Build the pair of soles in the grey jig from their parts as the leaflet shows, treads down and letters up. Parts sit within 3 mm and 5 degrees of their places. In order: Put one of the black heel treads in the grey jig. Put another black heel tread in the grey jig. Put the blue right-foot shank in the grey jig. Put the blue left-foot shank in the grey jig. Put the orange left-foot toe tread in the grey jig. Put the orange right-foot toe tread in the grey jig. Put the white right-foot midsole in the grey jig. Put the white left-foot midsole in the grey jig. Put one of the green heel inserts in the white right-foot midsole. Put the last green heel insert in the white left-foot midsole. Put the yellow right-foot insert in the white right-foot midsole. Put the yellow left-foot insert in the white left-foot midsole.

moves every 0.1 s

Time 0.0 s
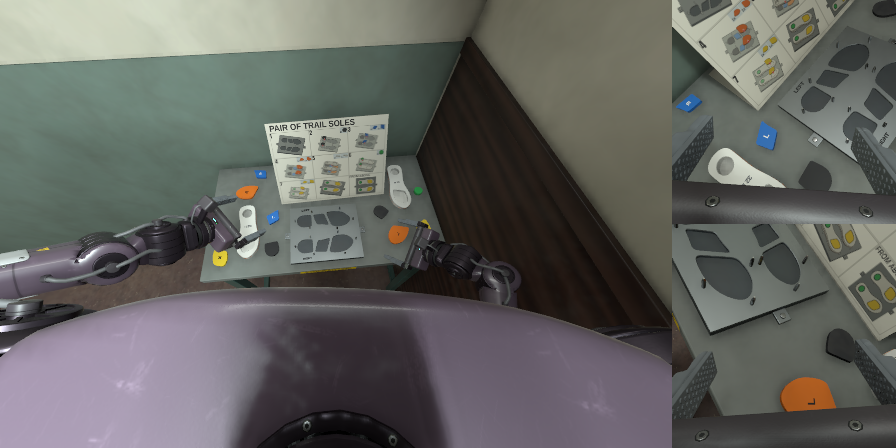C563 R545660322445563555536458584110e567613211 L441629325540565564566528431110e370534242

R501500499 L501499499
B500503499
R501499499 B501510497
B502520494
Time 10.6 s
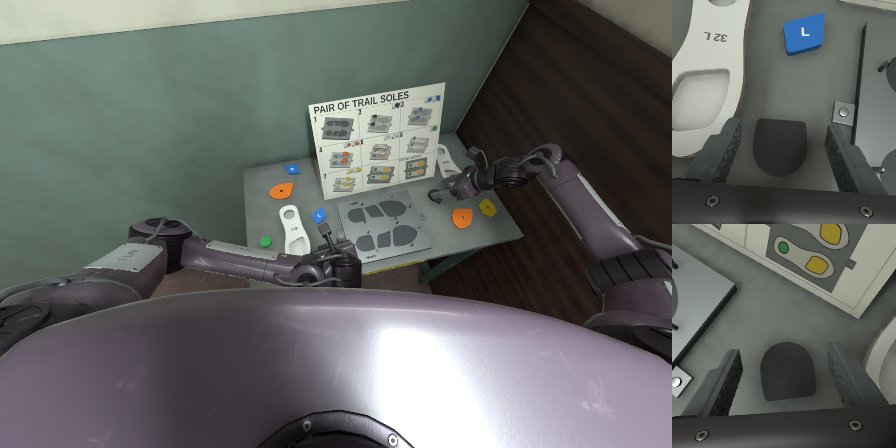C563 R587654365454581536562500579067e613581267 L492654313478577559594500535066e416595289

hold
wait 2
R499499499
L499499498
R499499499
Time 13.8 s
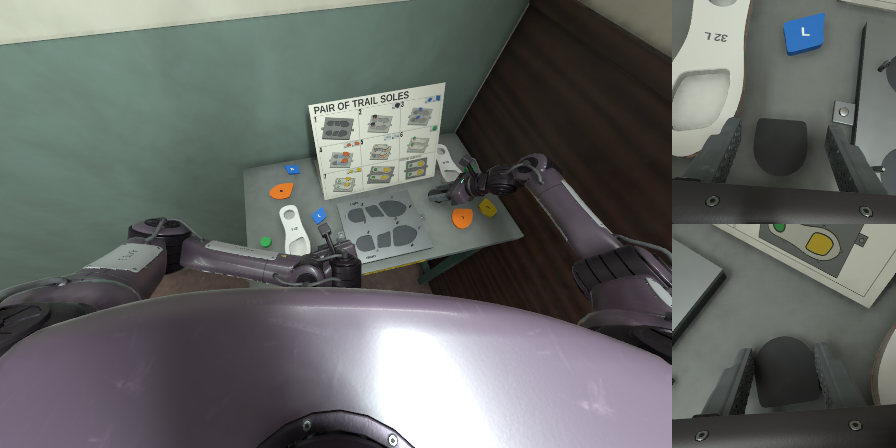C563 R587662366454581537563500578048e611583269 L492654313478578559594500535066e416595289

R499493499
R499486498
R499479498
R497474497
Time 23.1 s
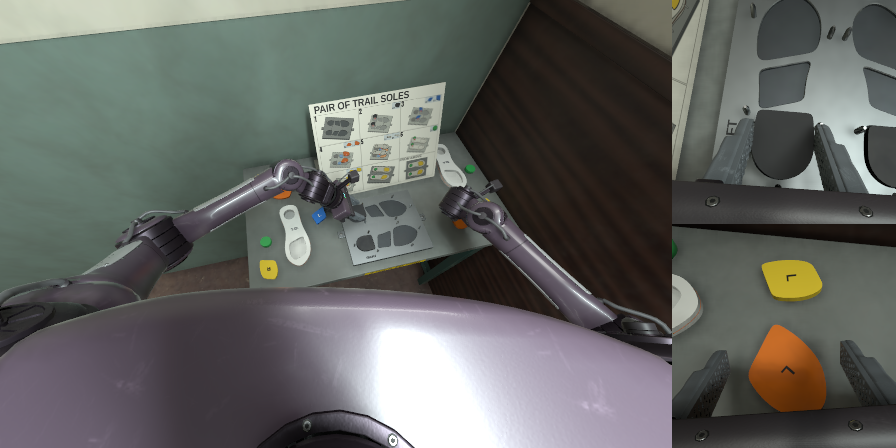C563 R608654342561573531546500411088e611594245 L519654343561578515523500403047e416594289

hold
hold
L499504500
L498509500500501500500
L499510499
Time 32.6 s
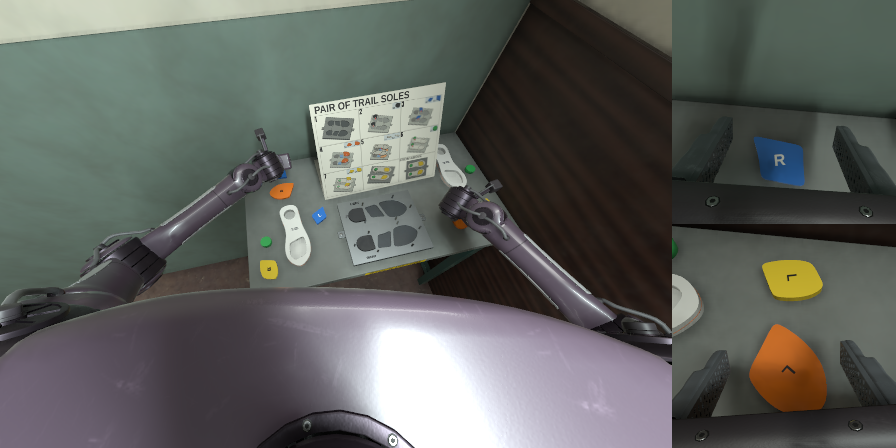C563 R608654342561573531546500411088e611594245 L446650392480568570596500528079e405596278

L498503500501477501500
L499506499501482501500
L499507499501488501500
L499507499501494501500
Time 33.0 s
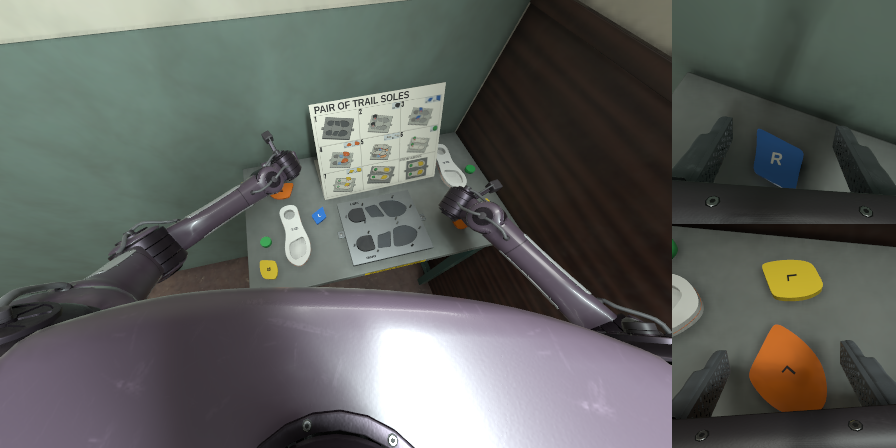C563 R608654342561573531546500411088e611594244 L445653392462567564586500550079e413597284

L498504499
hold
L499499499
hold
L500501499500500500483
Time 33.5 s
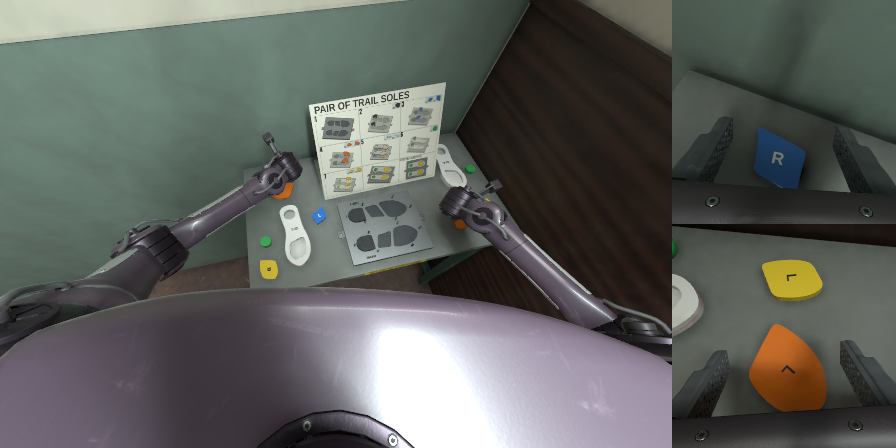C563 R608654342561573531546500411088e611594244 L445653392462567564586500551079e413597285

L500508499
L499515499500499499500
L499515498
L500513498
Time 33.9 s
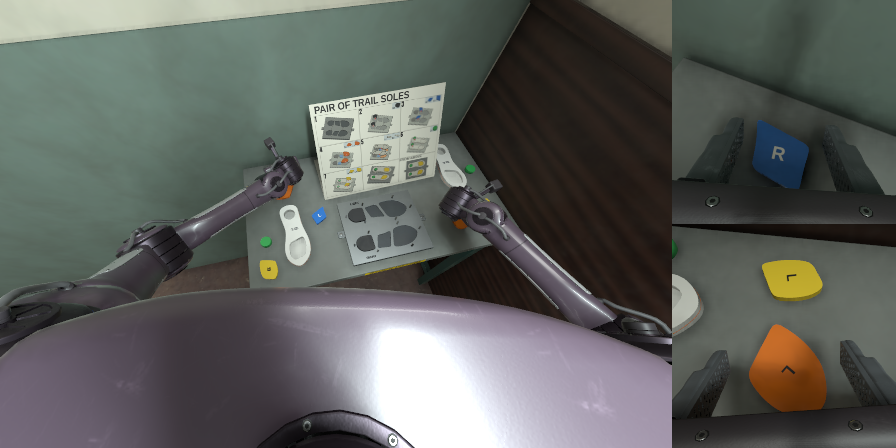C563 R608654342561573531546500411088e611594244 L445659392462567564586500552062e415597285

L500509499
L499505499
L499502499
hold
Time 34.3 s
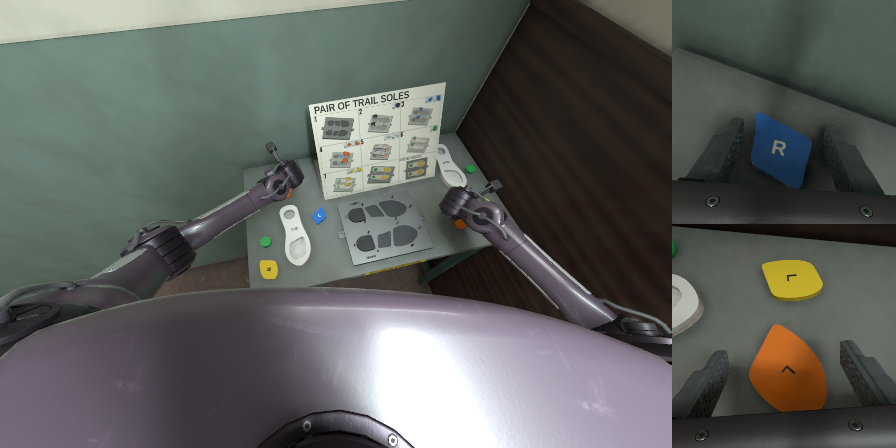C563 R608654342561573531546500411088e611594244 L445662391462567564586500552062e416598286

hold
hold
L499499499500500500479
hold
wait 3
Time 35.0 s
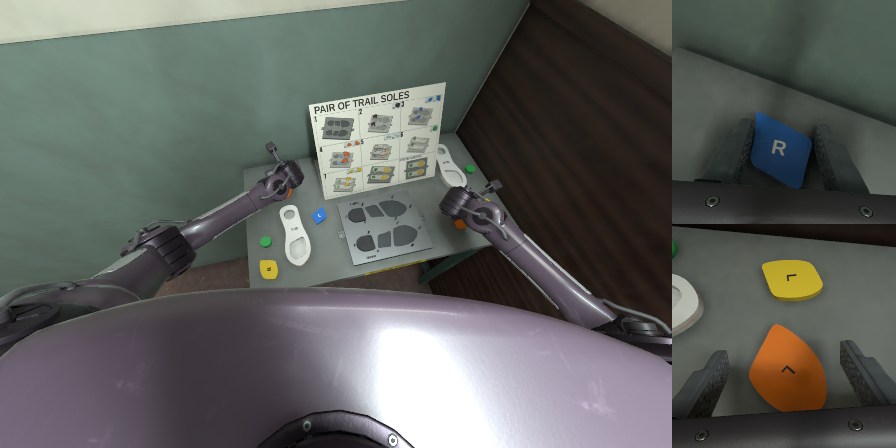C563 R608654342561573531546500411088e611594244 L445662392462567564586500552045e416598286

hold
hold
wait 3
L499493499
L499486499
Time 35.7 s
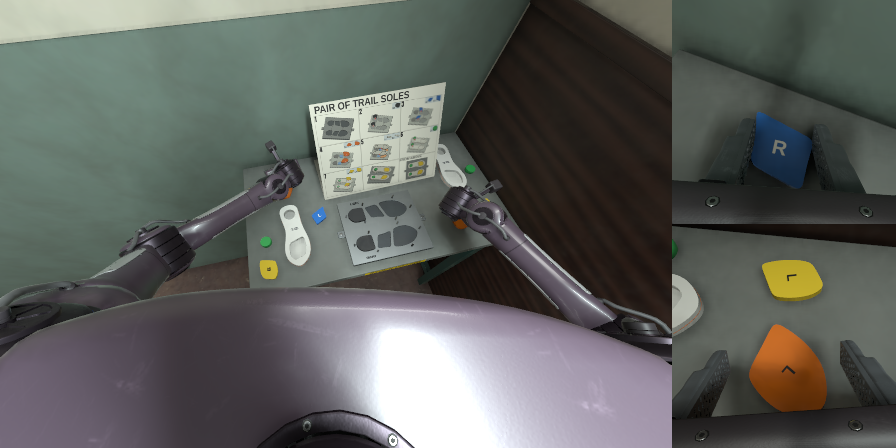C563 R608654342561573531546500411088e611594244 L445660391462567564586500552045e416598285

L499479499
L501475497500501500500
L510474488500505500500
L520476477500510500500
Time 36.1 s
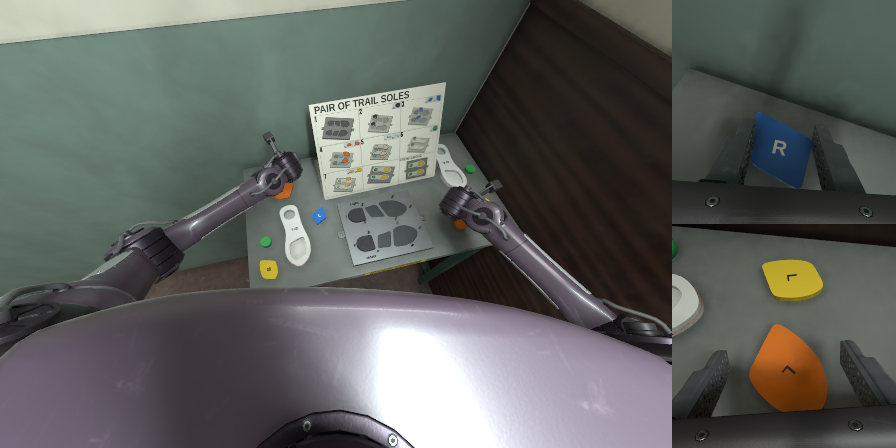C563 R608654342561573531546500411088e611594244 L449650388465567566588500547045e411596284

L529484468500514500500e484501485
L534493463500516500500e485501486
L536498462500517500500e486498489
L537499463500518500500e487496492
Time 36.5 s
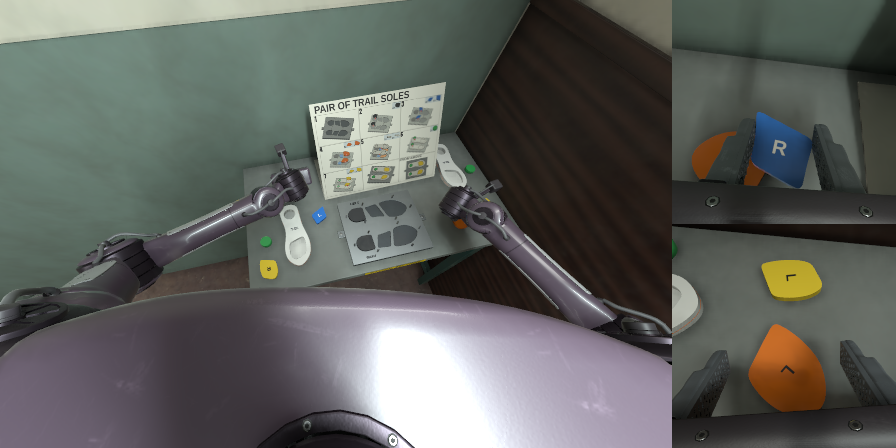C563 R608654342561573531546500411088e611594245 L464646373483567572597500524045e404596278

L539500462500519500500e489495495
L540500463500520500500e491495497
L540499464500520500500e494496499
L541500464500521499500e497497500
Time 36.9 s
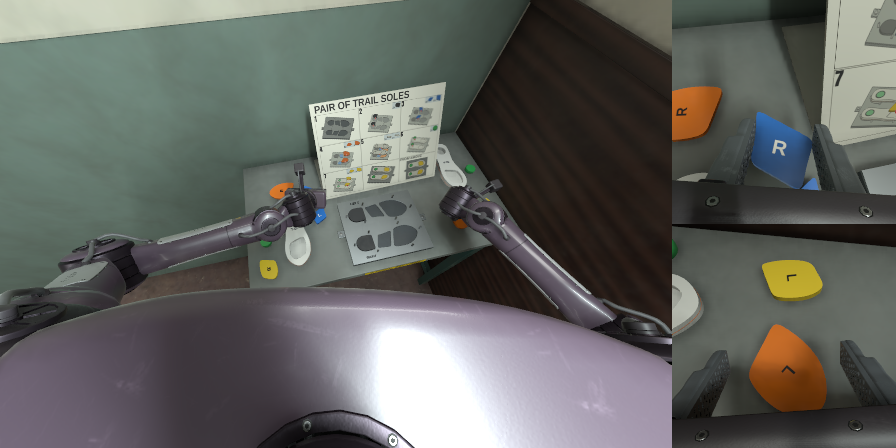C563 R608653342561573531546500411088e611594245 L482646357505567574600500493045e399593277

L542500464500522499500e499498501
L543499465500522500500e502500502
L545500466500523500500e505503502
L546500467500524499500
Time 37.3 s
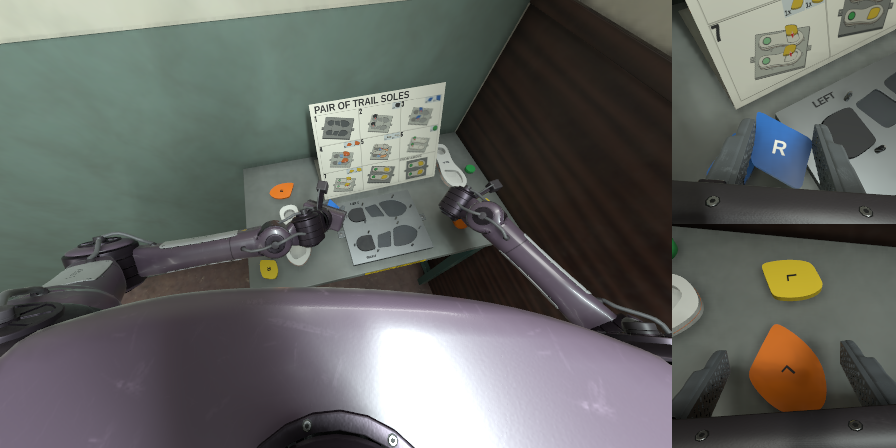C563 R608654342561573531546500411088e611594245 L501647342530567568591500460045e400593278

L547500468500525500500
L547499469500526500500
L547499471500527500500
L547499474500527499500
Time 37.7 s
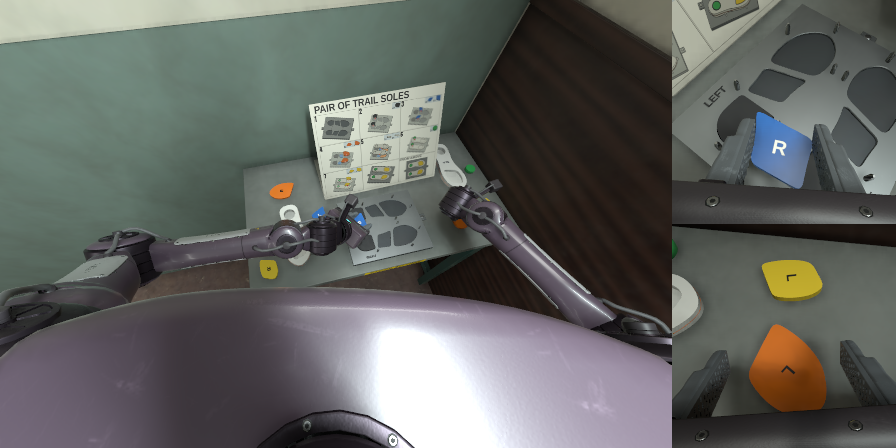C563 R608654342561573531546500411088e611594245 L523646329554567551568501427045e405594281

L546501478500527499500
L544503482500526500500
L534509487499521500500
L522514491499514500500
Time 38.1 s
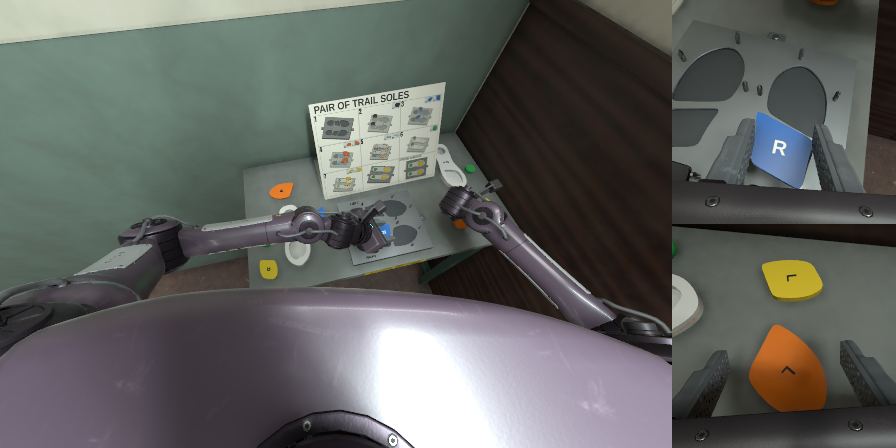C563 R608654342561573531546500411088e611594245 L540650322568567529539500408045e415595288

L509513495500507500500
L501509498
L499504499
L499501499
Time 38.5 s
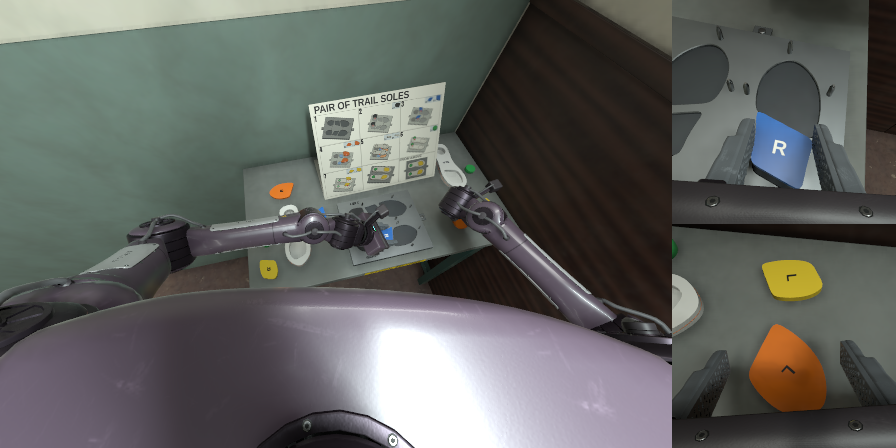C563 R608654342561573531546500411088e611594245 L542653321569567527536500407045e418596289

hold
hold
L499505499
L499510499
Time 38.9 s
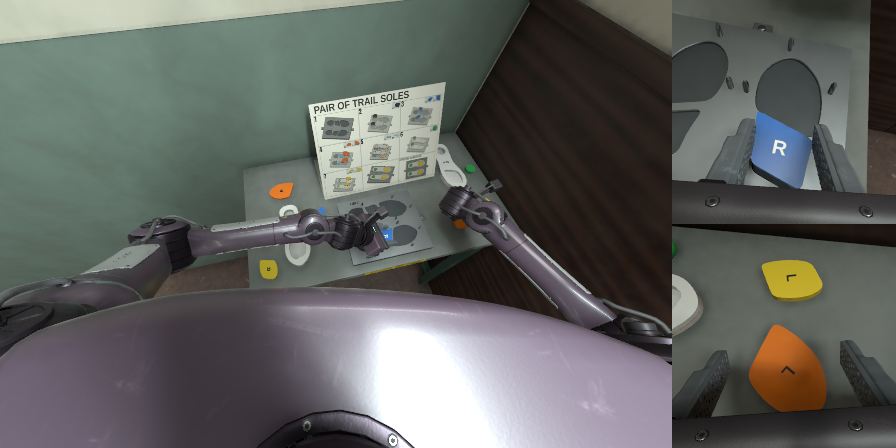C563 R608654342561573531546500411088e611594245 L542655321569567527536500407045e418596289

L499510499
L498508500
L498506499
L499504499
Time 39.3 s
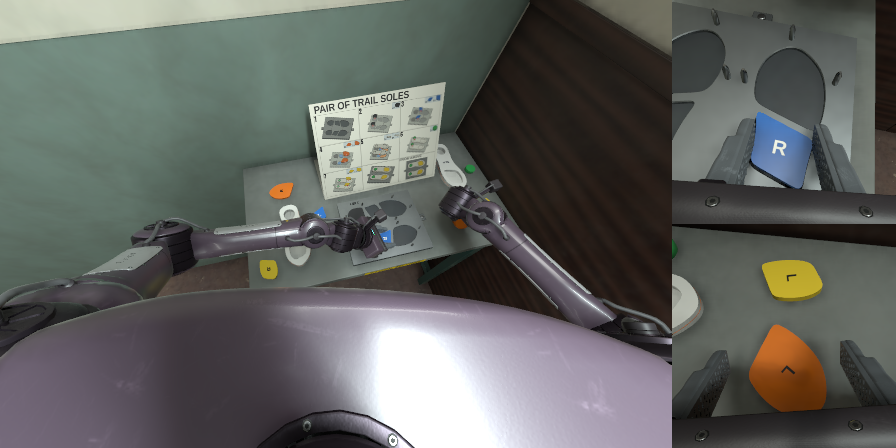C563 R608654342561573531546500411088e611594245 L541659321569567527536500407045e419597288

hold
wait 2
L499499499500499500510
L499499499500499500507
hold
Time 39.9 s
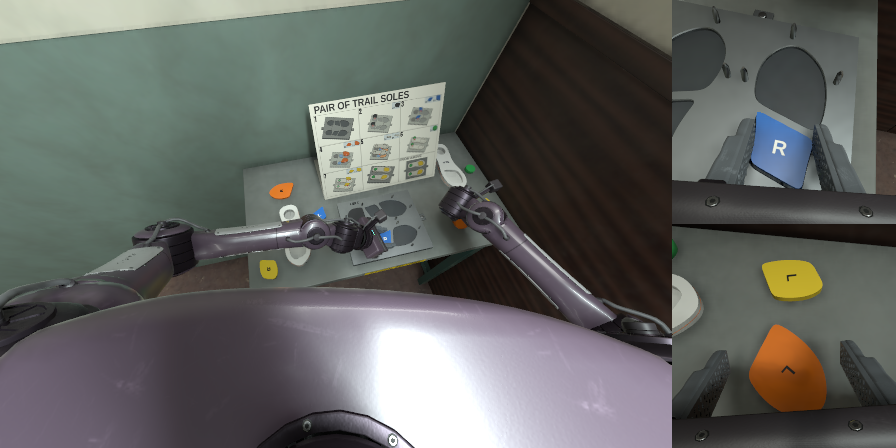C563 R608654342561573531546500411088e611594245 L542659321569567527537500407045e419597288

hold
hold
hold
hold
hold
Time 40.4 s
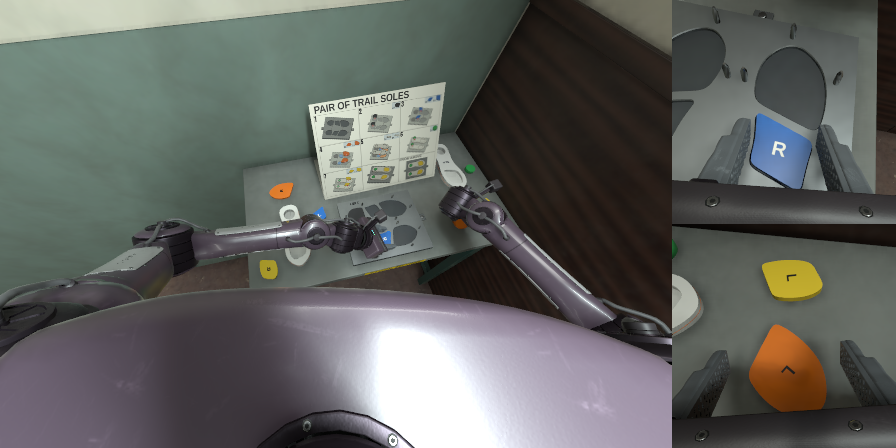C563 R608654342561573531546500411088e611594245 L542659321569567527537500407052e419597288

L499494499501500500513
L498487499
L497480500500499500500
L494475502500497500500
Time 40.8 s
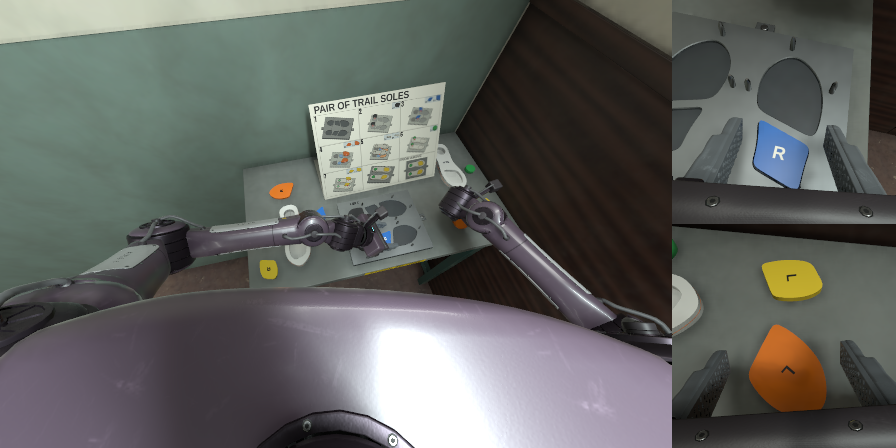C563 R608654342561573531546500411088e611594245 L541653321569567528538500408065e418596288

L482478508500488500500
L468486513499479501500
L461493515499474501500
L460497517499473501500
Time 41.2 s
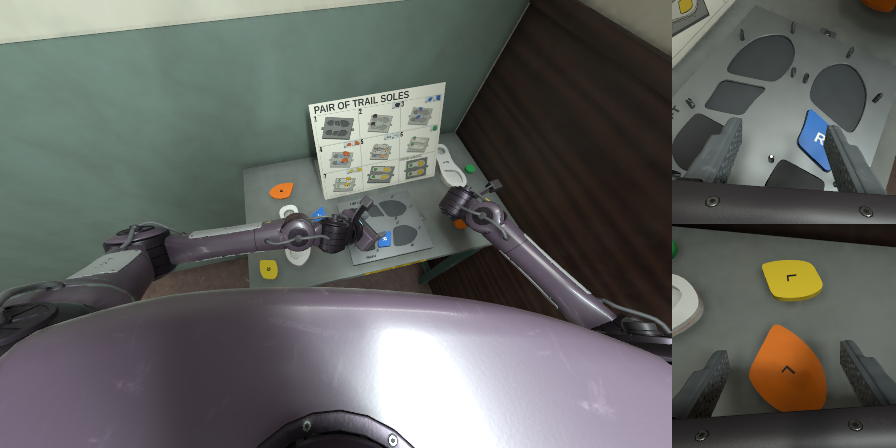C563 R608654342561573531546500411088e611594245 L527647327555568547565500424065e410595285

L460500516499473501500
L460500517499473501500
L460501517499473501500
L460500516499473501500
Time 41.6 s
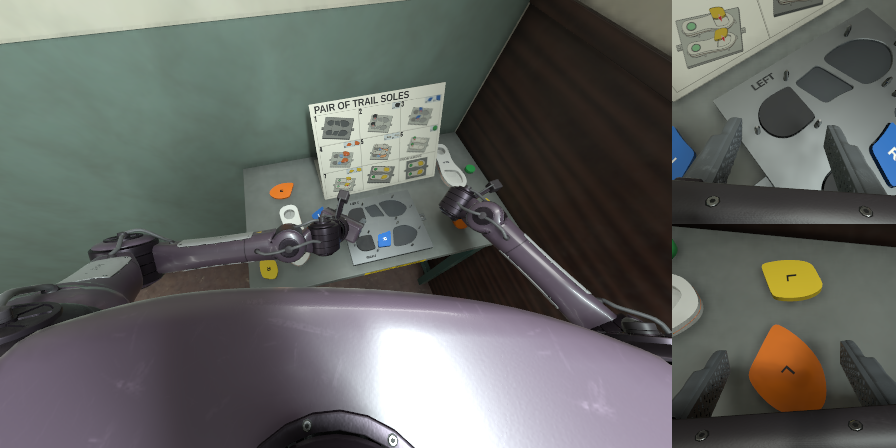C563 R608654342561573531546500411088e611594245 L510647335531570564590500457065e406595281

L460500516498474501500
L460500516498474501500
L459501516499473501500
L461502515499474501500
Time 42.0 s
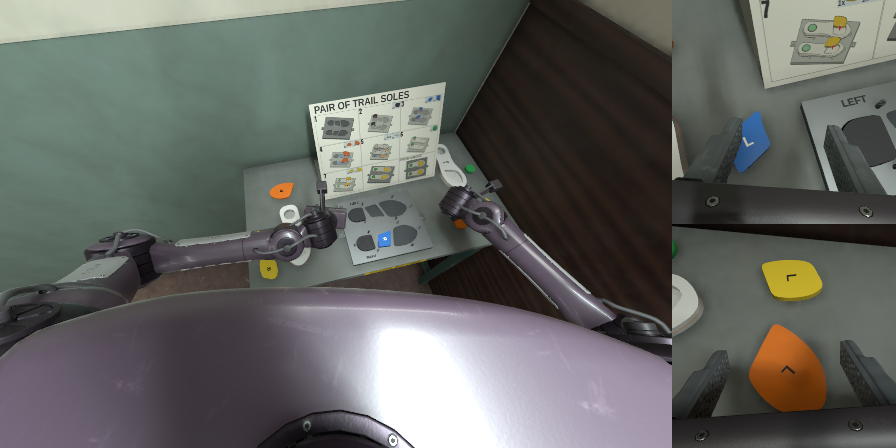C563 R608654342561573531546500411088e611594245 L492648343503572569600500496065e405594281

L469507511499479500500
L479512507499485500500
L489512504500493500500
L496509501500498500500
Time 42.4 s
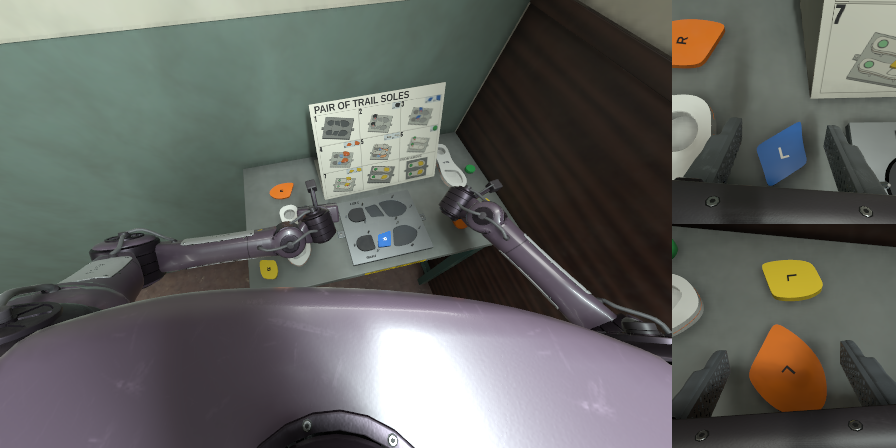C563 R608654342561573531546500411088e611594245 L485653346490573568599500514065e406595281

L498504499
hold
hold
L500500499
L500501499
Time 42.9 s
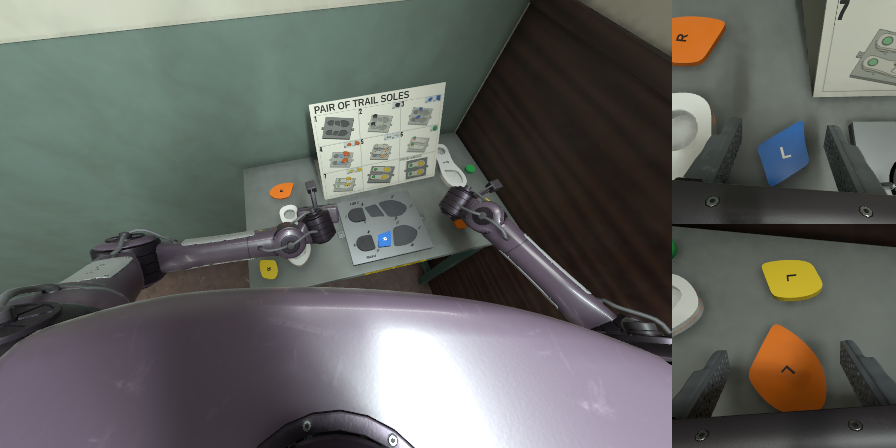C563 R608654342561573531546500411088e611594245 L484654346490573567599500514065e406595281

L501508499
L501515499500499500500
L500516499
L500513499
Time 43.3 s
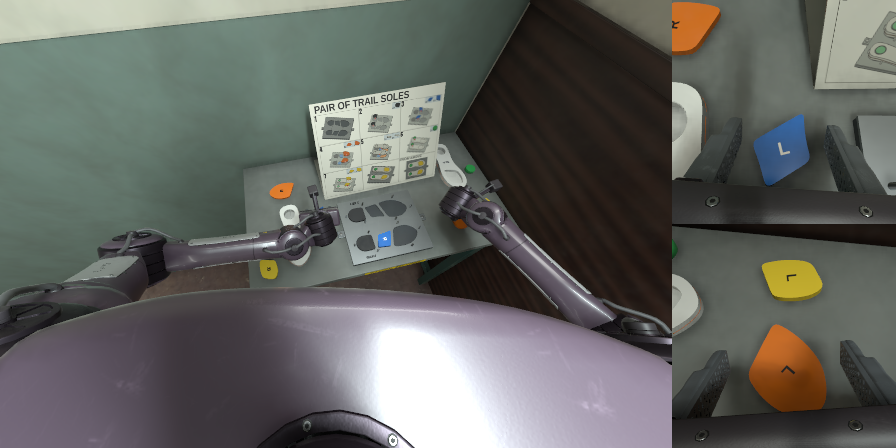C563 R608654342561573531546500411088e611594245 L485659346490573567599500515065e408596282

L499509499
L499505499
L499502498
hold
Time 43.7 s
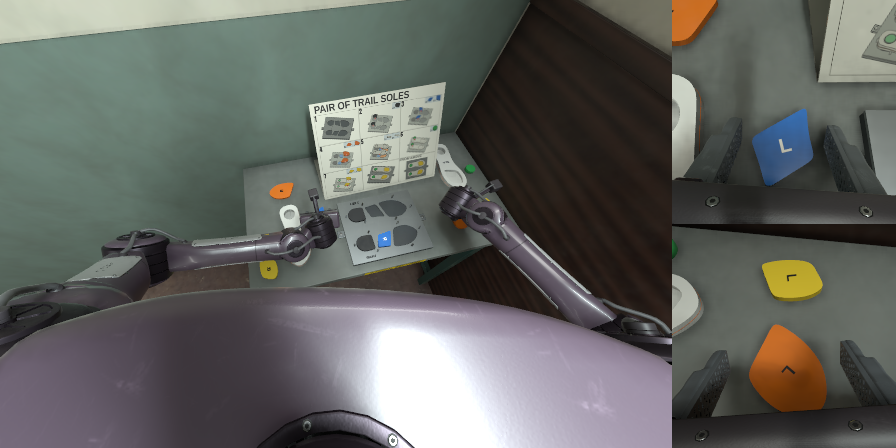C563 R608654342561573531546500411088e611594245 L485662346490573567599500515065e409596282

hold
hold
L500500499501500500479
Le502503498
hold
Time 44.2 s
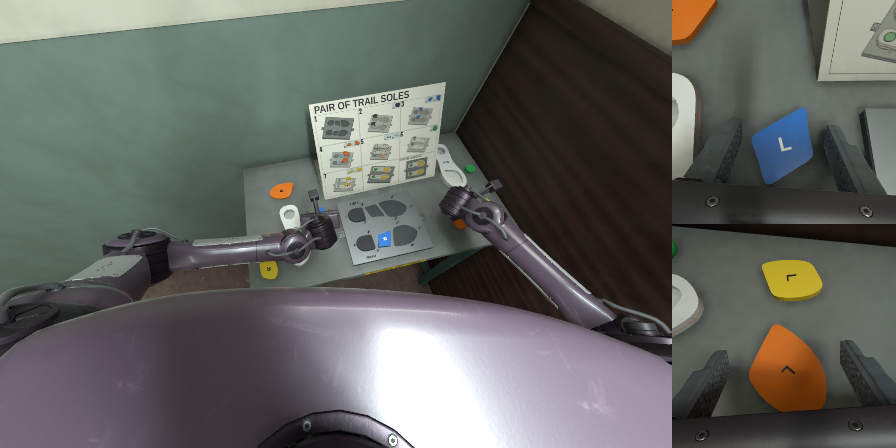C563 R608654342561573531546500411088e611594245 L485662346490573568599500515065e409597282

hold
L499499499500500500500
hold
hold
hold
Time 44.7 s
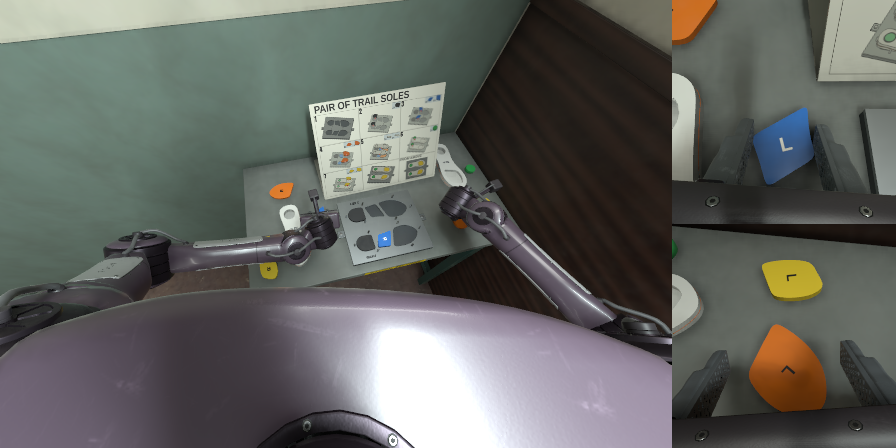C563 R608654342561573531546500411088e611594245 L485662346490573568599500515047e409597282

hold
hold
L499494499
L499487499
L499480499
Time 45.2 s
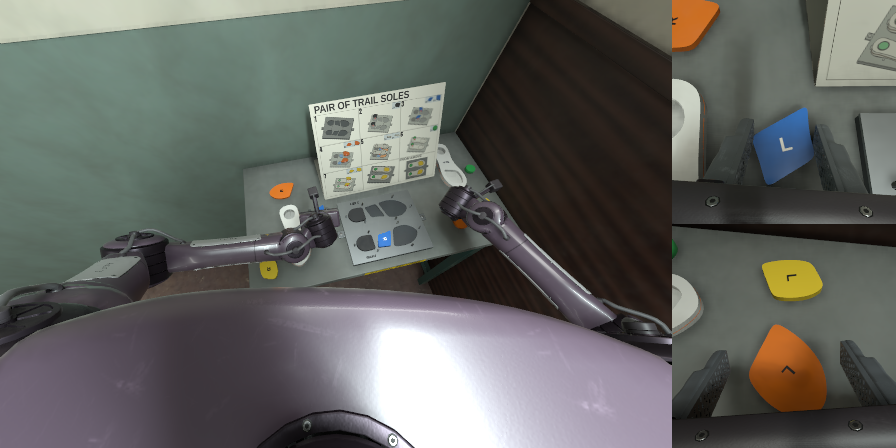C563 R608654342561573531546500411088e611594245 L485658346490573568599500515047e408596282

L500476499500501500500
L506473500500507500500
L513474500500514500500
L519483500500520500500
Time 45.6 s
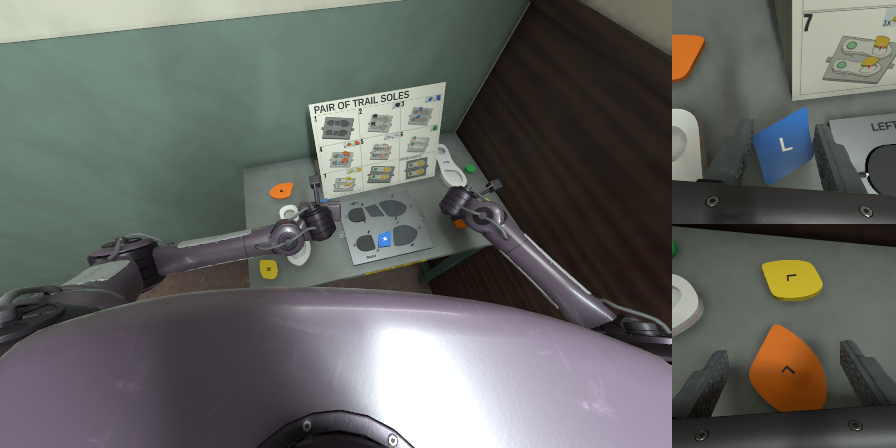C563 R608654342561573531546500411088e611594245 L489647346500573568600500500047e405596279

L522493500500524500500
L524498500500526500500
L525499501500526499500
L525500501500526499500
